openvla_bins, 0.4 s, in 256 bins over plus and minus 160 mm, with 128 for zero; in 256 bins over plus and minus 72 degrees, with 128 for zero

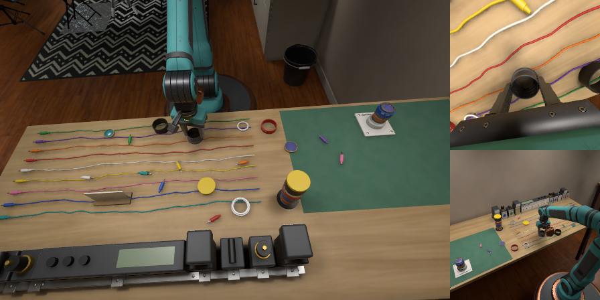R -115 -62 797, 5 52 85, -98 -16 15, 52. Base. Camera 1432, -5 -52 -85

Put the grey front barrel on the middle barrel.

141 116 110 128 127 126 101 128 128 128
